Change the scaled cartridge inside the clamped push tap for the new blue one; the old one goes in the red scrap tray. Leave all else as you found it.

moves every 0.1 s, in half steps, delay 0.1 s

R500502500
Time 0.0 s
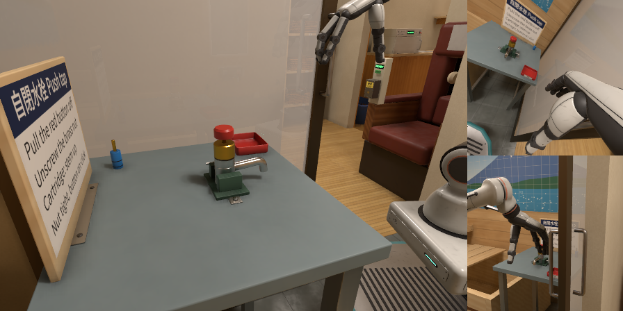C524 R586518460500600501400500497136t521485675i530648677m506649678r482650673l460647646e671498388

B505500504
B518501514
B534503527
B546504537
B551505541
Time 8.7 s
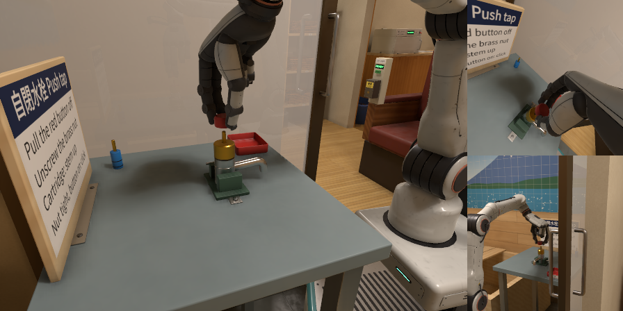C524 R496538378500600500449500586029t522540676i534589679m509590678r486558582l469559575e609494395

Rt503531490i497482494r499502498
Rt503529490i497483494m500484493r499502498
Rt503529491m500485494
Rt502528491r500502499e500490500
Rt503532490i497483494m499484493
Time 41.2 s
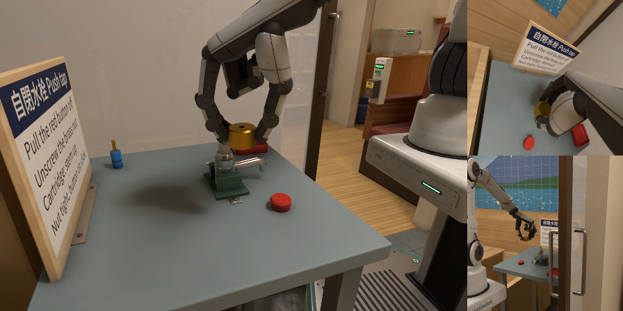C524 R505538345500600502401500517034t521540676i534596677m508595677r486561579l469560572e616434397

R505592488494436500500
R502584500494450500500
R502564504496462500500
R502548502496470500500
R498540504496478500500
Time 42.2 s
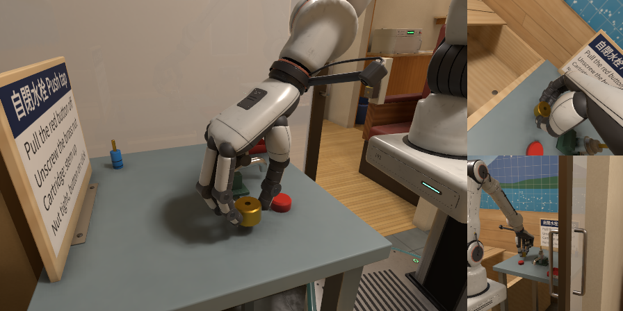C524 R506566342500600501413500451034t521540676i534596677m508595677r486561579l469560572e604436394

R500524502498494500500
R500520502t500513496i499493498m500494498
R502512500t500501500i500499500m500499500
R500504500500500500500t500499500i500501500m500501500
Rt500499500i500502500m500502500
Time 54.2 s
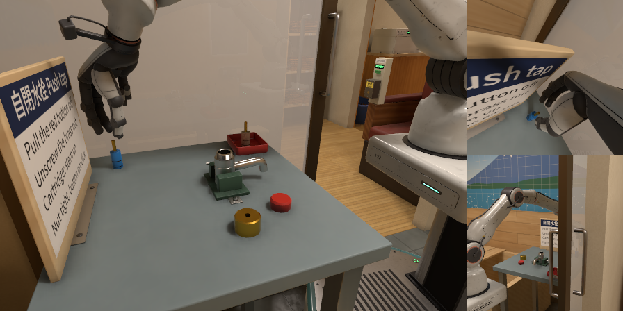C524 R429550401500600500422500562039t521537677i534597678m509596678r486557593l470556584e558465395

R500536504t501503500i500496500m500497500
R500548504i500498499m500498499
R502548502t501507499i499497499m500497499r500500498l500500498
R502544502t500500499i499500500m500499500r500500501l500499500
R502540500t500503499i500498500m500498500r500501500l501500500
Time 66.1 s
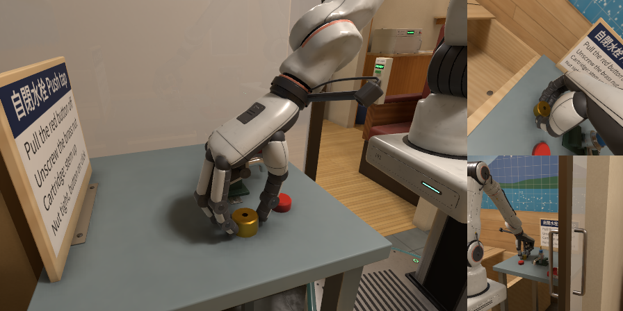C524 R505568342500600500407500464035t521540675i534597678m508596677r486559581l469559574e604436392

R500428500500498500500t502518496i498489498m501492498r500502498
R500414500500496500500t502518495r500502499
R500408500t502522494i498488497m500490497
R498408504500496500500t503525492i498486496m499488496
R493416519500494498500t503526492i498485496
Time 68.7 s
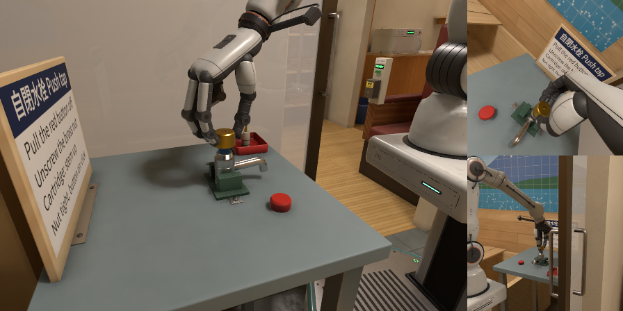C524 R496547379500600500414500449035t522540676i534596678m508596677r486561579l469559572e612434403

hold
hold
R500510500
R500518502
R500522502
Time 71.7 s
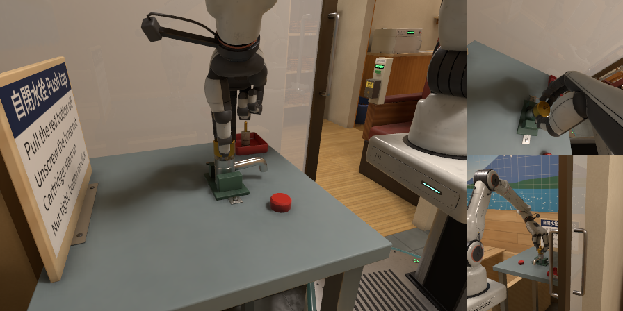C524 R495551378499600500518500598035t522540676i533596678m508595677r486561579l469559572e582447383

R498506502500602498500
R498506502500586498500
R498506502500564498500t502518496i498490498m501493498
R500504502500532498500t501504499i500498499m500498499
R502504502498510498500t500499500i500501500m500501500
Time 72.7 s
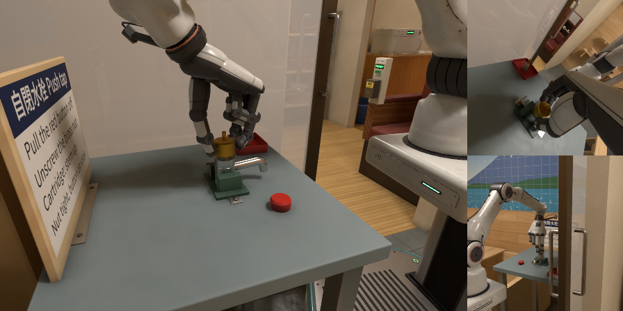C524 R495552378500600500576500565046t522534676i534602678m508601677r486560581l469558573e567459383

Rm501502500r500497508l500499506
R504500504t500498500r500499505l501499504
R513500511r500500504l500501505
R517498517r500500503
R510498521r500500503l500500502
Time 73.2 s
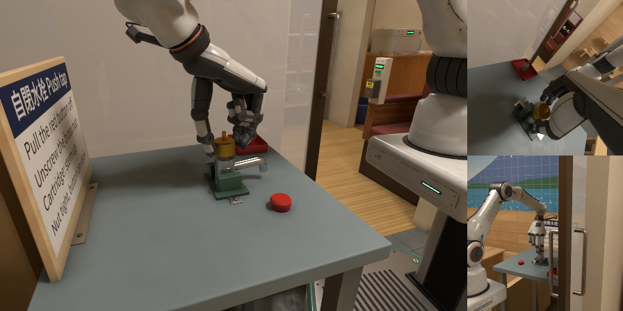C524 R497552380500600500576500566055t521526677i534602678m509602677r486557589l469557581e568457384

R502502524m500501501r500500503l501500502
R498502524t501508500r500500503
R500502524t502511499r500500503l501500502
R502502524t502514499l500499501
R506502524t501516499l500499501
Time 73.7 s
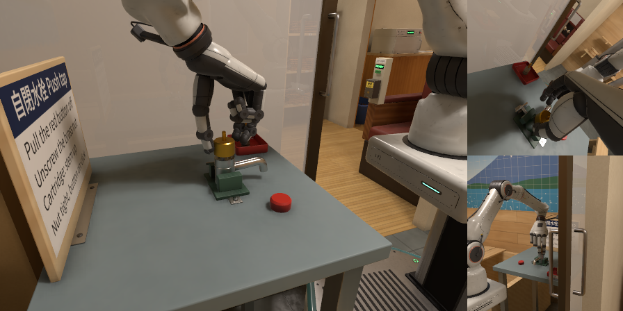C524 R496552385500600499576500565060t523522677i534602678m509603678r486557593l469557583e569456387

R512502521t499517499
R518502521t497515498l501499501
R521502516t495512498
R523502512t494507498
R525502508t494502499
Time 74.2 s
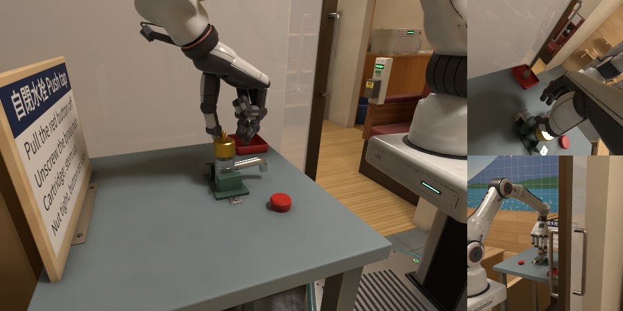C524 R500552390500600500576500565043t525539676i534602678m509603678r486557594l470555585e572453389

R524502504t494499500
R526500500t494496500
R526502494t495494501
R525502488t495493501
R523502482t496492501
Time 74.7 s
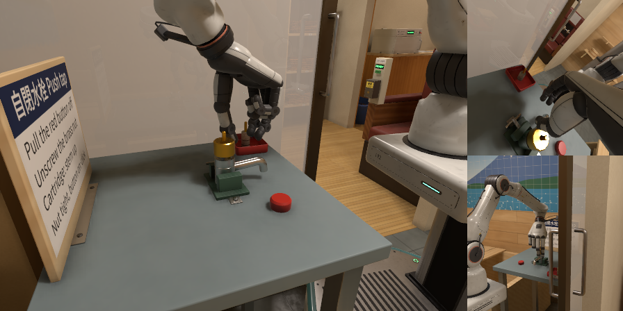C524 R507552390500600500576500565044t521538676i534602678m509603678r486557594l470555585e576449390

R518502478t496491501
R512502475t497490501
R506504473t498488501
R500504472t500488501
R494504474t501487501
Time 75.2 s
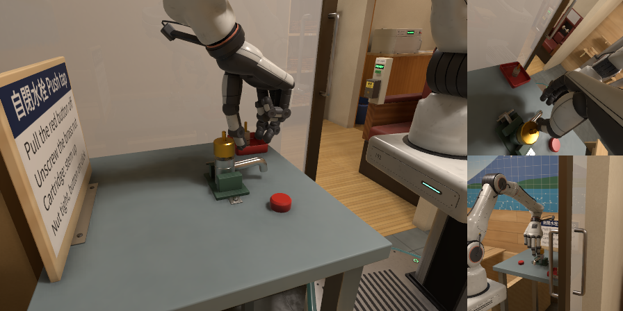C524 R509551384500600500576500565048t516534676i534602678m509603678r486557594l470555585e578449388

R488504477t504488501
R484504481t505491501
R481502485t506494501
R479502490t507497501
R477502494t507499500
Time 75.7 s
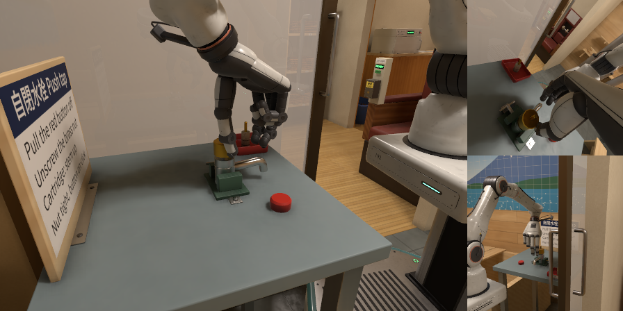C524 R506552379501600500575500566058t518523677i534602678m509603678r486557594l470555585e574452385

R478502498t507502500
R478502504t506504500
R479502508t506505500
R481502510t506507500
R483502513t507508500
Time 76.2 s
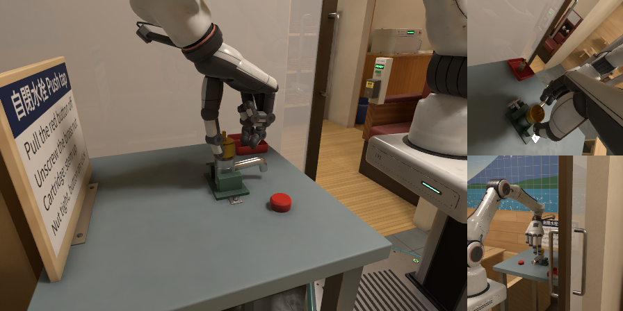C524 R500552379501600499575500566059t520523677i534602678m509603678r486557594l470555585e570455384

R483502517t507509500
R487502519t506511499
R492502521t504513499
R496502522t502514499
R500502524t501515498
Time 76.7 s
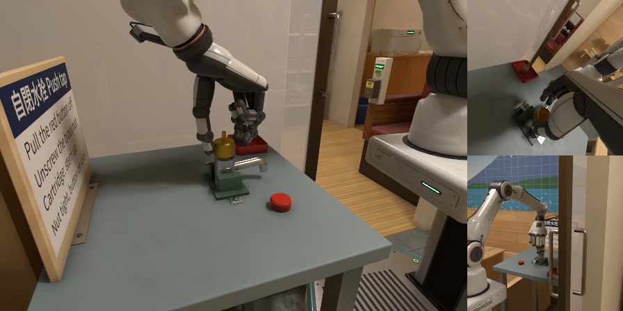C524 R496552383500600500575500566057t526525678i534602678m509603678r486557594l470555585e568456386

R504502524t499515498
R508502521t496514498
R512502519t494512498
R516502519t493509498
R519502516t492505499
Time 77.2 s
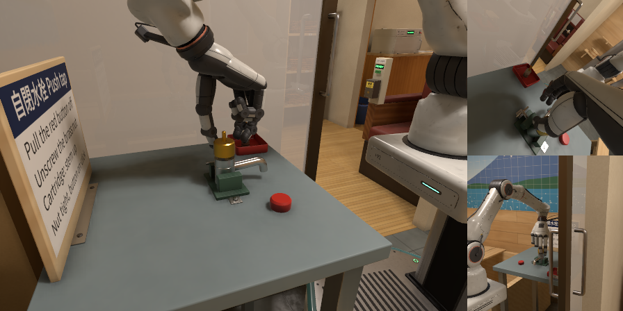C524 R498552389500600500576500565044t526537676i534602678m509603678r486557594l470555585e570454388

R521500512t492502499
R525500508t492499500
R526502504t492496500
R526502498t493494501
R525502492t494492501
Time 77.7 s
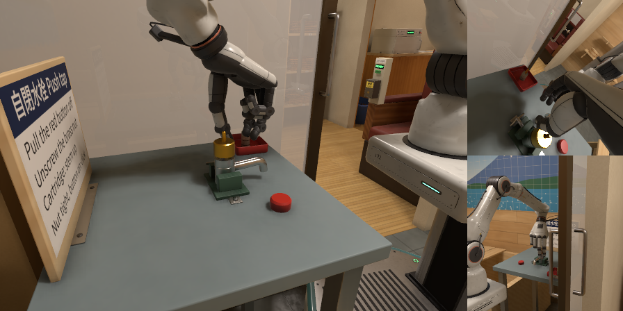C524 R504552391500600500576500565043t521539675i534602678m509603678r486557594l470555585e574451390

R525502486t495491501
R523504482t495490501
R518504476t496489501
R512504475t497488501
R506504473t498487501
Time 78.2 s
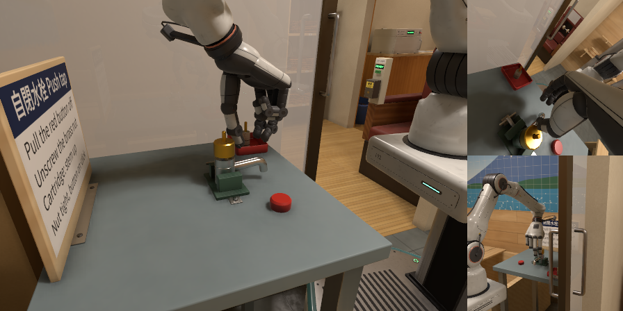C524 R509552386500600500576500565046t517535676i534602678m509603678r486557594l470555585e578448389

R500504472t500487501
R492504475t502487501
R488504479t504489501
R484502481t506492501
R481502484t507495501
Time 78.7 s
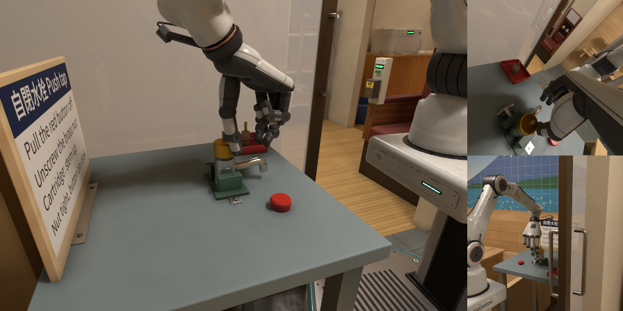C524 R508552381500600500575500566057t516524676i534602678m509603678r486557594l470555585e576450386

R479502490t507499501
R479502494t507501501
R478502500t507503500
R478502502t507504500
R478502506t507505500
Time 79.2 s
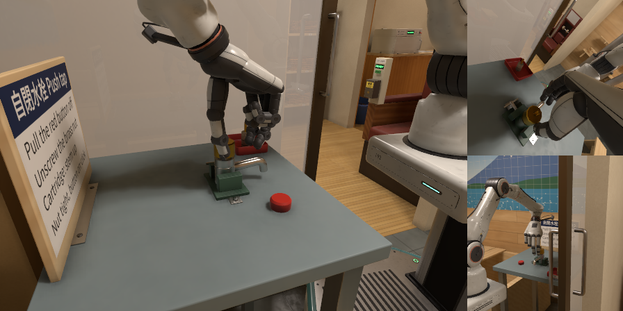C524 R502552378501600500575500566058t520523677i534602678m509603678r486557594l470555585e572454384

R481502510t507507500
R481502516t506508499
R481502512t506510499
R480502500t505511499
R479500490t503512499
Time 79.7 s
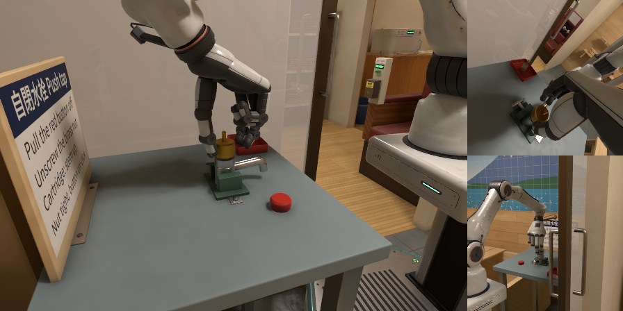C524 R496552379501600500576500566052t525530677i534602678m509603678r486557594l470555585e568457384

R487502491
R496502496t499503500
Rt496497500
Rt496496500
Rt497496500
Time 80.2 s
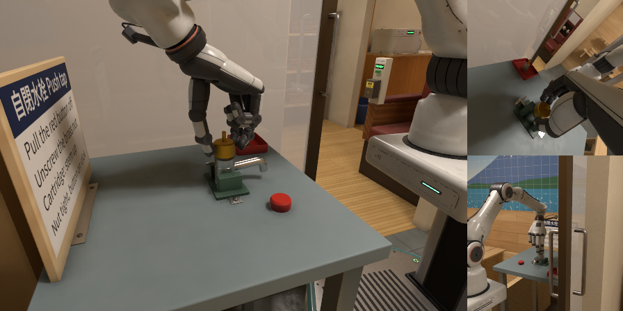C524 R495552378500600500576500565049t523532676i534602678m509603678r486557594l470555585e566459383

hold
hold
R511502509
R520502518
R514500521
R504500522
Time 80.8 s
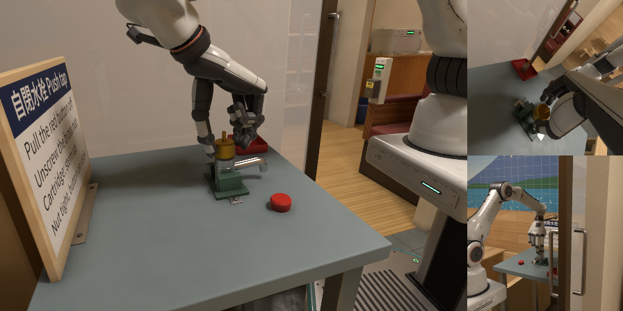C524 R497552380500600500575500566056t521526677i534602678m509603678r486557594l470555585e569456385

R498502524t501507500
R498502524t502510500
R502502524t502513499
R506502524t502515499
R512502523t500516498
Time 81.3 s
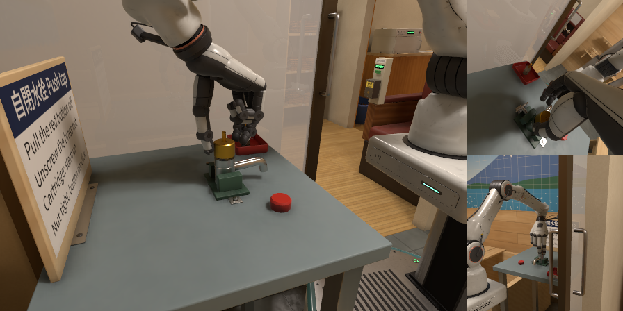C524 R496552385500600499576500566060t523522678i534602678m509603678r486557594l470555585e569456387

R516504521t498516498
R519504516t496514497
R521502512t494509498
R523500510t494503499
R525502506t494499500
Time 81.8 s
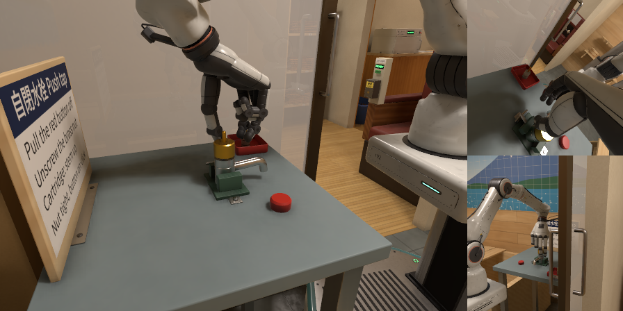C524 R500552391500600500576500565042t525540675i534602678m509603678r486557594l470555585e572452389

R526502500t494496500
R528502496t496493501
R525502490t496491501
R523502484t496490501
R518502478t496490501
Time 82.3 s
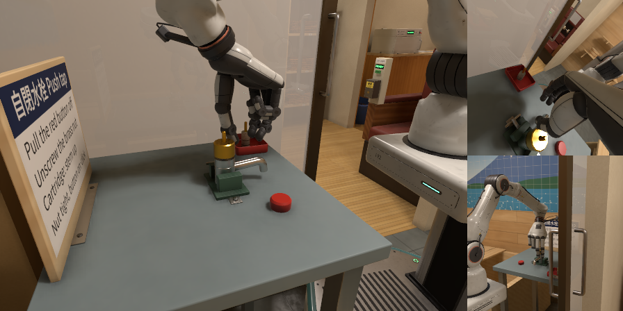C524 R507552390500600500576500565044t521538675i534602678m509603678r486557594l470555585e577449390

R512502475t497489501
R506504473t498488502
R502504472t499487502
R494504472t501487502
R488504477t503488501
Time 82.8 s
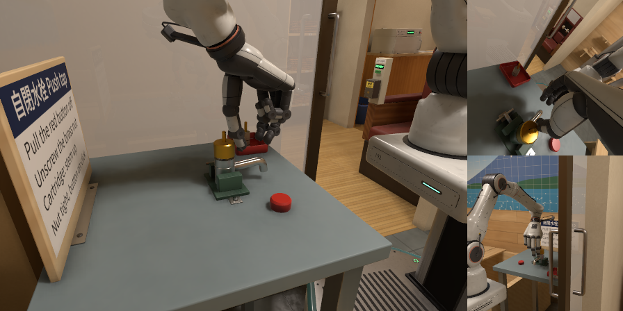C524 R509552384500600500576500565049t516532676i534602678m509603678r486557594l470555585e577449387

R484504481t505490501
R483502485
R479502490t506496501
R477502492t507499500
R478502496t507501500
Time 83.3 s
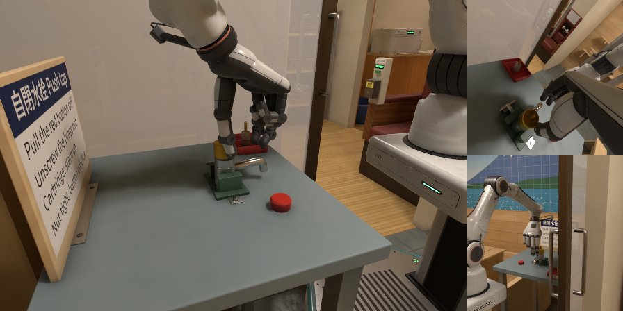C524 R505552379501600500575500566059t518523677i534602678m509603678r486557594l470555585e573452385

R478502502t507503500
R478502506t506505500
R481502510t506506500
R481502514t506508500
R483502515t506509500
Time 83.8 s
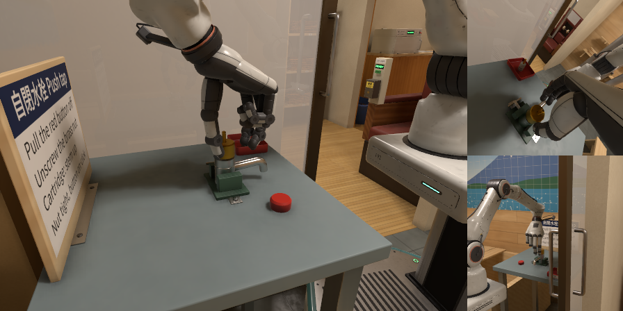C524 R500552379501600499575500566059t520523677i534602678m509603678r486557594l470555585e570455384

R487502519t506511499
R490502521t505512499
R494502523t503513498
R498502524t501514498
R504502524t499514498
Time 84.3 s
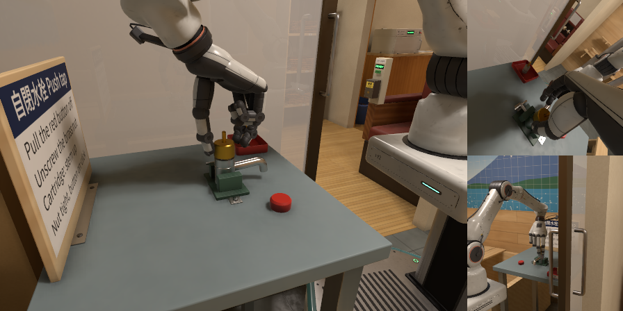C524 R496552383500600500576500566057t526525677i534602678m509603678r486557594l470555585e568456386

R508502521t497514498
R512502521t495513498
R516502519t494511498
R517502517t492507499
R521500512t492503499
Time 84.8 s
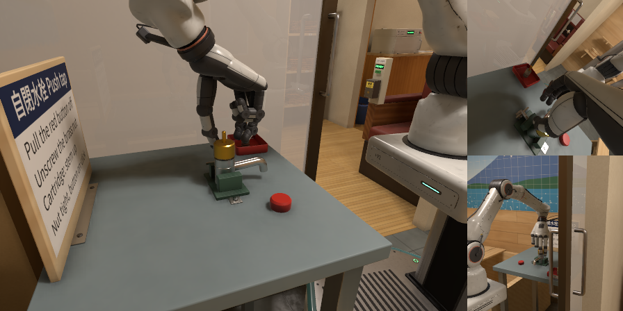C524 R498552390500600500576500565043t526538676i534602678m509603678r486557594l470555585e570454389

R523500508t492500500
R524502504t492497500
R526502500t493495501
R528502496t493493501
R527502488t494491501
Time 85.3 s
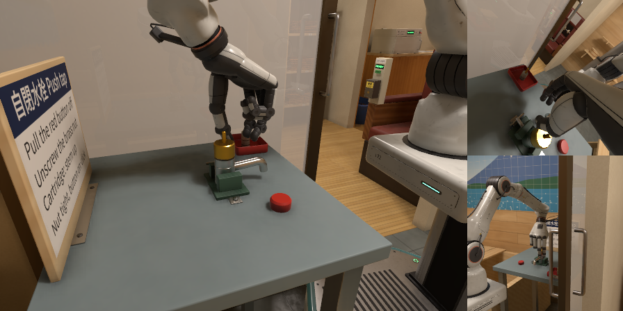C524 R504552391500600500576500565043t522539676i534602678m509603678r486557594l470555585e575450390

R523502482t495491501
R518504478t496490501
R514504477t497488501
R506504473t498488501
R500504472t500488501
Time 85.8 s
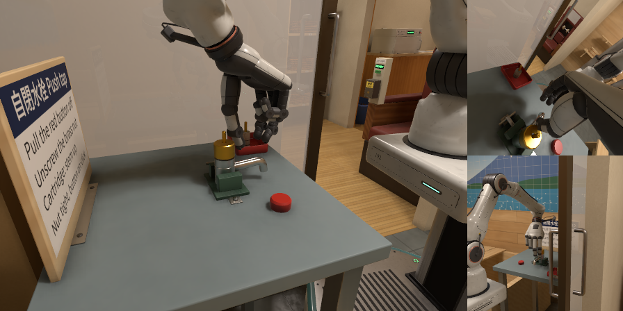C524 R509552387500600500576500565047t517535676i534602678m509603678r486557594l470555585e578448388

R494504474t502488501
R490502477t504489501
R484502481t506490501
R481502485t506494501
R479504490t507496501
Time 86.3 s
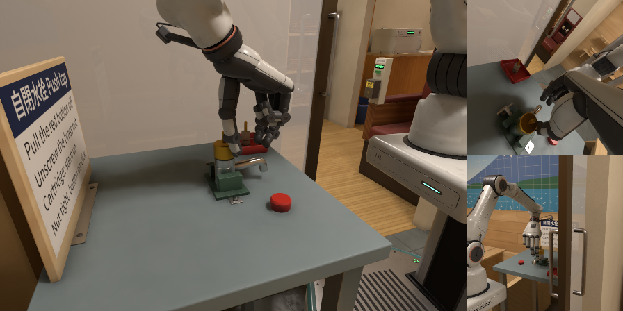C524 R507552380500600500575500566057t516525677i534602678m509603678r486557594l470555585e575451385

R477502492t507499500
R478502498t507502500
R478502502t507503500
R478502506t506506500
R479502510t507507500
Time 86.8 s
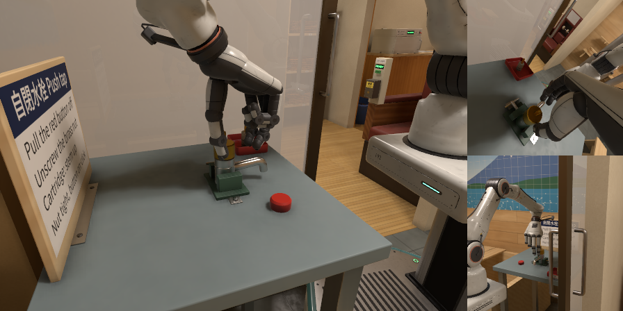C524 R502553378501600500575500566059t520523677i534602678m509603678r486557594l470555585e571454384

R481500514t507508500
R483502513t506510500
R480500502t505511499
R477498490t505512499
R485500491t503510499
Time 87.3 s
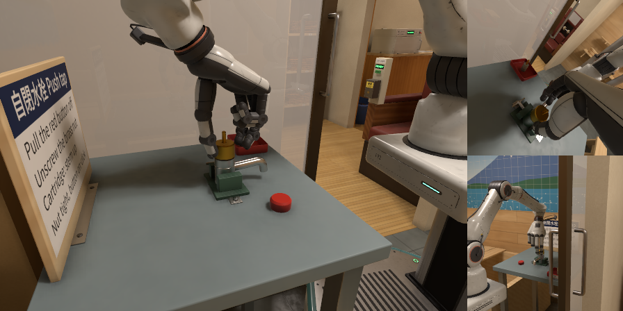C524 R496552379500600500575500566052t525529677i534602678m509603678r486557594l470555585e567458384

Rt499503499
R500500500t496497500
Rt495495500
hold
hold
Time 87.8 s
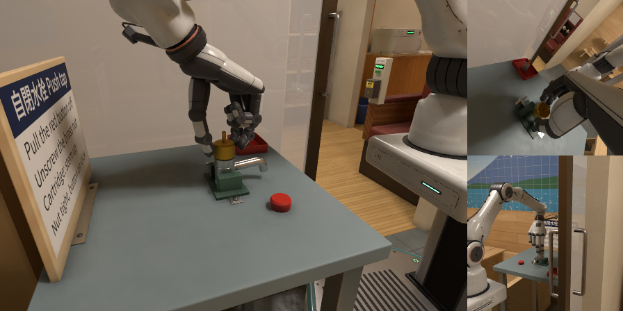C524 R495552378500600500576500565051t522531676i534602678m509603678r486557594l470555585e567459384

hold
R502504500i500501500m500499499
R502506500t501508499i500497500m500495499r500500499l500500499
R500506500t500501500i500499500m500498500r499500500l501500500
Rt500505500i500493500m500494500l500500501
Rt499509501i500489501m500490501r500500501l500500501
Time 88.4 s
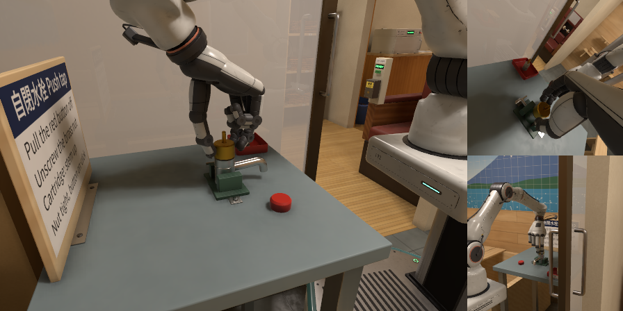C524 R495553378500600500576500565045t522534676i534601678m509600678r486557593l470555584e566459383

Ri500489500m500489500
Rt500502499i500498499m500498499l501500499
Rt502519494i498492496m499491495r500501497l501500497
Rt504535487i497484494m499484492r500500496l501500496
R502500502500502500500t504542484i497480493m499480491r500500496l501501496
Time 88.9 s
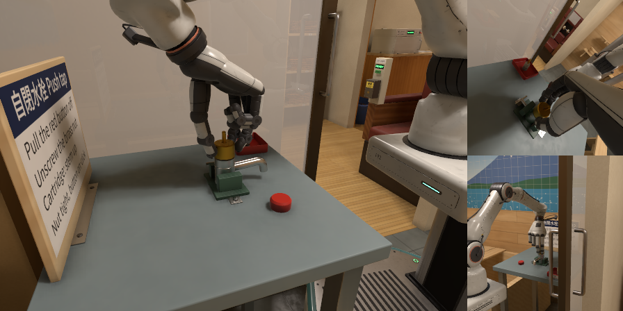C524 R495553378500600500576500565036t522538676i533595678m508595678r486557592l470556583e566459383

R502500500500516500500i498480494r500500496l501501496
R502500500500530500500t504542485i498479494m500479492r500500496l501501496
R502500500500534500500t505541485i497479494r500501496l500501497
R502500502500528500500r500501496l500501497
R502502500500516500500
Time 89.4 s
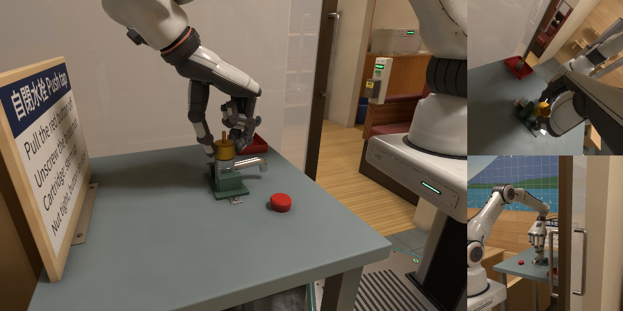C524 R495553378500600500587500549034t520539676i535593678m509595678r486557586l470557577e563462385

Rr499501496l500501497
hold
hold
R502502500500510500500t508541484m498478491r500502498l500501498
R502502500500520500500
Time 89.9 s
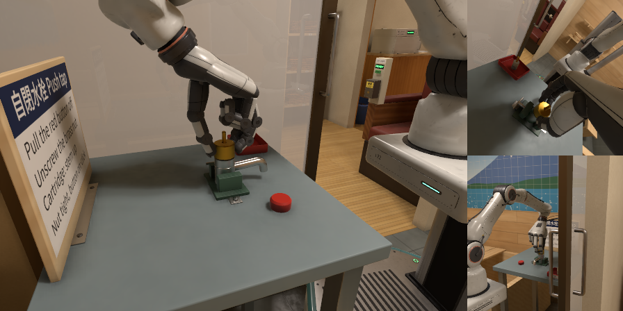C524 R495553378500600500589500545034t519539676i535593678m509595678r486558581l469559574e562462385

R502502500500520500500
R502500500500516500500t509541484r499502499
hold
R502500500498504500500
hold
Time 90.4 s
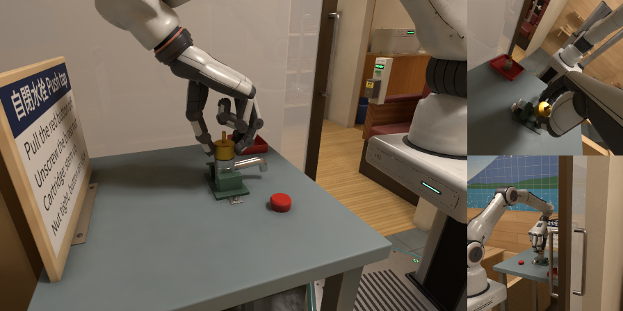C524 R495553378500600500594499533033t519540676i535594678m508594678r485561579l469559572e561463387

hold
R502500500500510502500
R502502500500520502500
R502500502500520500500t510541484i496478493
R502500500498516500500
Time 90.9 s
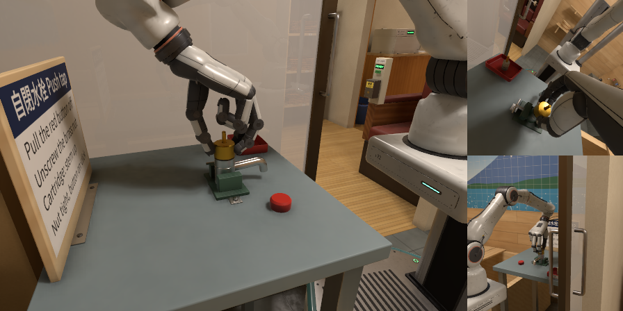C524 R495553378500600500597500524033t519540676i535594678m508594678r485561579l469559572e560464388

R502500500498510500500
hold
hold
R502500500500510500500
R502500500500520500500
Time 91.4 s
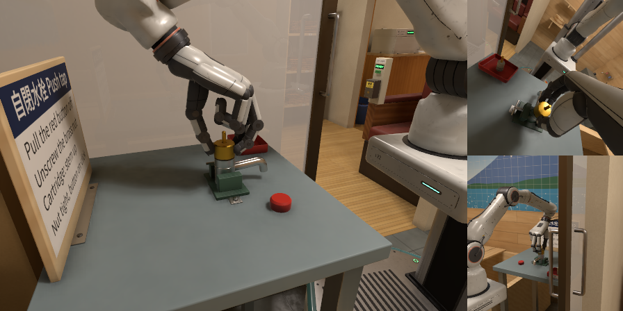C524 R495553378500600500598500517033t519540676i535593678m508594678r485561579l469559572e560464389

R502500500500520502500t512541484
R502500500500514502500
R502500500498508500500
hold
hold
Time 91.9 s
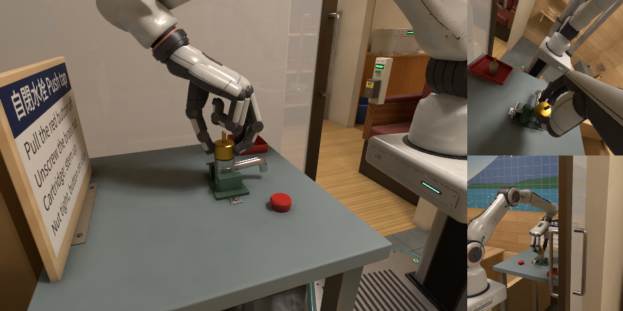C524 R495553378500600500600500508033t519540676i535593678m508594678r485561579l469559572e560464390

Rt507521494i497489497m500489496
Rt499500500i500499500m500499500
Rt500499500i500501500m500501500
Rt500499500i500502500m500502500
R502502500t501499500i500502500m500502500
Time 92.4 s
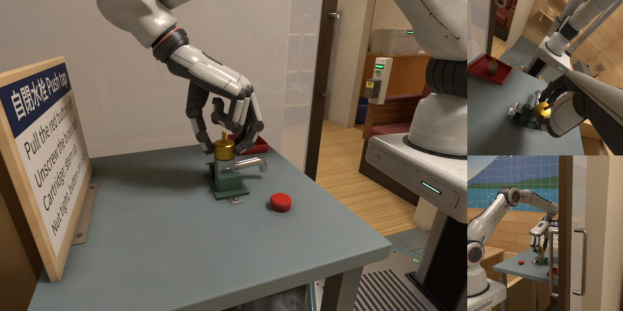C524 R495553378500600500600500507038t518537676i536595678m508596678r485561579l469559572e560464390

Rt501498500i500502500m500502500
Rt502493500i499506500m500505500r500497504l501498504
Rt502494500i499504500m501504500r501496505l500498504
Rt502497500i499503500r500498509l501497508
Ri499500500r500500506l501499505
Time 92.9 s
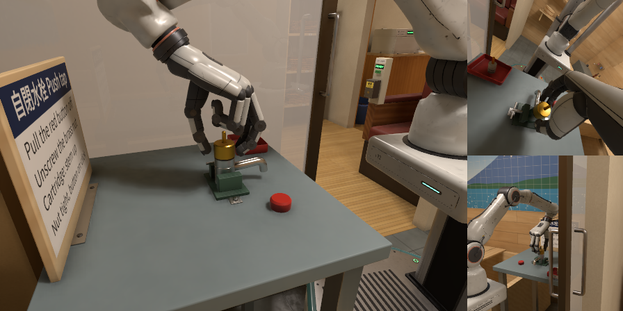C524 R495553378500600499600500507049t521530676i535601678m508601678r486558586l469557577e560464390

R500490502500494500500t501496500i499506500m500506500r500500504l501500504
R500472502500480500500t500495501r500500503l501500502
R502452500500462500500m500505500r500500503l500500502
R502432500502446500500t500498500r500500503l500500502
R513430491502440500500l500500502
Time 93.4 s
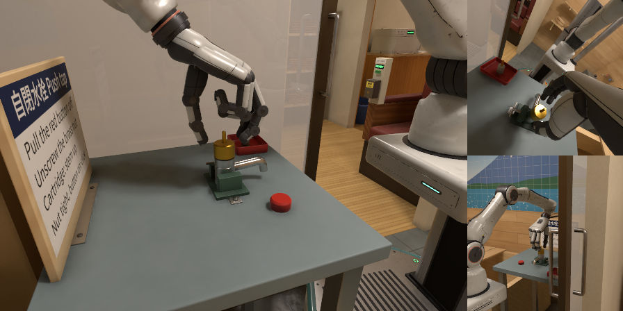C524 R495540378500600499592501539060t521526677i534607678m509607678r486558592l469556583e564460387

R534446473502444500500r500499502
R555474457502454500500l501499501
R570496446502466500500l501499501
R576512444502474498500
R578518442500476498500
